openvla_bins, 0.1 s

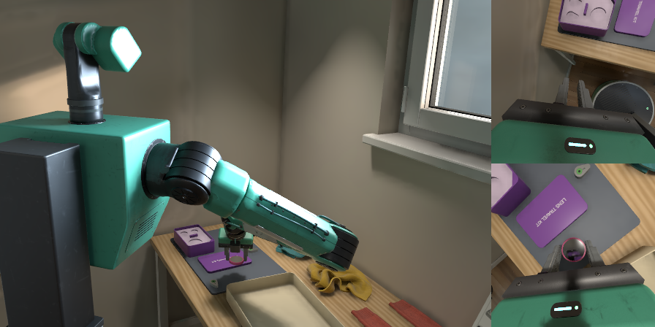R -31 316 1497, 0 76 65, 100 4 -5, 49. L -387 186 1545, 19 77 61, 51 46 -73, 18. Base. Camera 812, 2 -96 -28

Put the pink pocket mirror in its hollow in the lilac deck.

116 122 141 128 126 128 109 128 128 128 128 128 128 42 128 128 128
